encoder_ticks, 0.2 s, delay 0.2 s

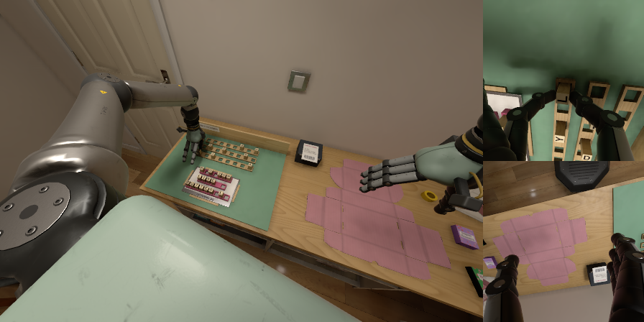R joints 144 41 -124 123 -73 35 75, 436 -211 375, 0 0 -100, 0 100 0, 126, tips 0 -75 145, 23 74 147, 0 74 147, -23 74 147. L joints 90 55 -122 67 -65 14 -67, 523 512 52, -9 -1 -100, 99 14 -9, 15, tips 0 17 146, 23 -102 129, 0 -16 147, -23 -103 129. Torso joints 794. Base. Head 28 53. Camera 121 36 713, 53 28 -80, 47 -88 0
3682,2510,638,3445,1221,2442,2907,126,0,-75,145,23,74,147,0,74,147,-23,74,147,3072,2674,662,2814,1311,2203,1283,15,0,17,146,23,-102,129,0,-16,147,-23,-103,129,794,0,0,2048,2366,2647

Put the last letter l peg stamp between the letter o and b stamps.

3682,2510,638,3445,1221,2442,2907,126,0,-75,145,23,74,147,0,74,147,-23,74,147,3077,2677,662,2818,1306,2202,1283,0,0,8,141,23,-96,135,0,-2,141,-23,-95,135,794,0,0,2048,2366,2647
